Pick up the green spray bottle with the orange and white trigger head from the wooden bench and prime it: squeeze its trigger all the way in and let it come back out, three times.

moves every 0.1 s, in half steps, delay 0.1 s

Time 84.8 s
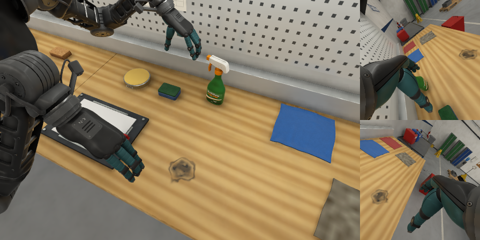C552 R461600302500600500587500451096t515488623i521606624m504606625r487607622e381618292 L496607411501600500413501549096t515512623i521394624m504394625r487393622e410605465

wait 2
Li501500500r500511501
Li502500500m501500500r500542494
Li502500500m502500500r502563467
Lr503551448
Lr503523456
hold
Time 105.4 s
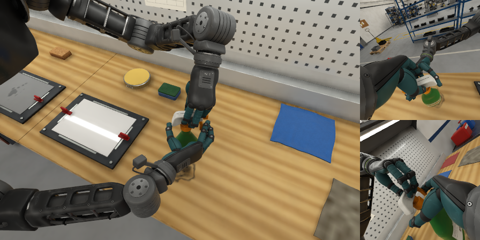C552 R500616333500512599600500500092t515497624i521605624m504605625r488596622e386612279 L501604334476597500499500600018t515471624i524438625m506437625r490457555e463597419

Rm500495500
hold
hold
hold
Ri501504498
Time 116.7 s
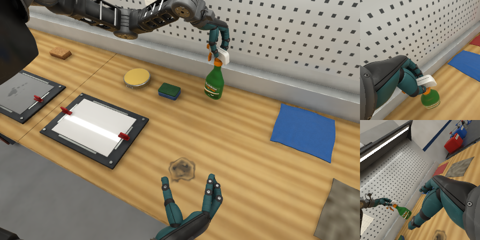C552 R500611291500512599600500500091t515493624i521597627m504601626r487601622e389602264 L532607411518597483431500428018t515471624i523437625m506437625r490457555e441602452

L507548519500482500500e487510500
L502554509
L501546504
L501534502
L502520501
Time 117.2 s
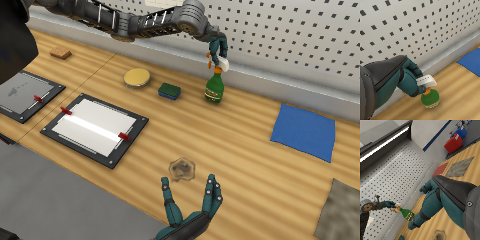C552 R500611291500512599600500500091t515493624i521597627m504601626r487601622e389602264 L533620415519597485439500421018t515471624i523437625m506437625r490457555e438605452

hold
L498502499
L498502499
hold
L501504498t501486496i499508498m500506498
Lt500499500i500500501m500501500
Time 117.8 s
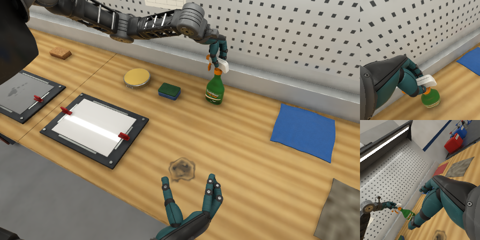C552 R500611291500512599600500500091t515493624i521597627m504601626r487601622e389602264 L533621415520597485438500421018t515471624i523437625m506437625r490457555e437606452

L500504500t500502500i500498500m500498500
Lt500504500i500496500m500496500
Lt500509500i500490499m500489500r500501503
Lt500513499i500486499m500486500r500501505
Lt500509500i500490500m500490500r500501505
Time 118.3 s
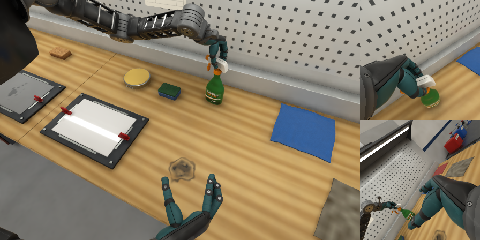C552 R500611291500512599600500500091t515493624i521597627m504601626r487601622e389602264 L533622414520597485438500421034t515478625i523430625m506429625r490457557e437606452

Lt500504500r500501505
Li501499500r500501505
Lr500501504
Lr500501503
hold
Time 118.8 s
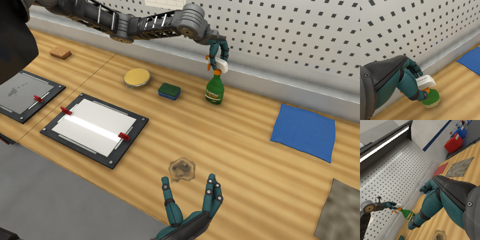C552 R500611291500512599600500500091t515493624i521597627m504601626r487601622e389602264 L533622415520597485438500421047t515485624i524422625m506422625r490459565e437606452

hold
L497482503t500512500i500488500m500488500
L492464506t500518500i500482500m500482500
L489448507
L489440509
L489440509e514480510
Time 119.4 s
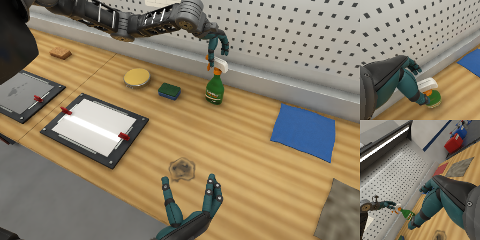C552 R500611291500512599600500500091t515493624i521597627m504601626r487601622e389602264 L532615416520597485438500421079t515500625i524406625m507406625r490460566e438604452

L489446507e514480510
L492456506
L492466506
L495480503
hold
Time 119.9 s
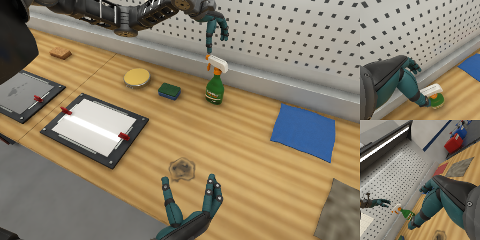C552 R500611291500512599600500500091t515493624i521597627m504601626r487601622e389602264 L529602418520597485438500421083t515503624i524405625m507404625r490460566e441600454

L500500500
hold
hold
hold
hold
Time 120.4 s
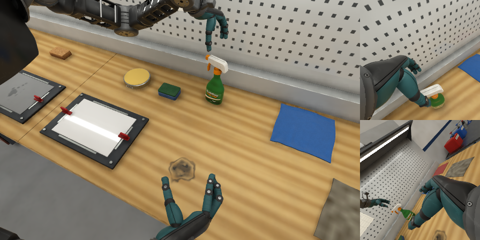C552 R500611291500512599600500500091t515493624i521597627m504601626r487601622e389602264 L529601418520597485438500421083t515503624i524405625m507404625r490460566e441600454

hold
hold
hold
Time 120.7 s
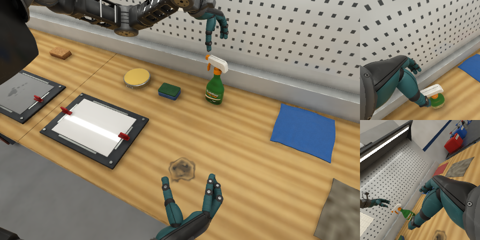C552 R500611291500512599600500500091t515493624i521597627m504601626r487601622e389602264 L529601418520597485438500421083t515503624i524405625m507404625r490460566e441600454

hold
hold
hold
hold
hold
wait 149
done
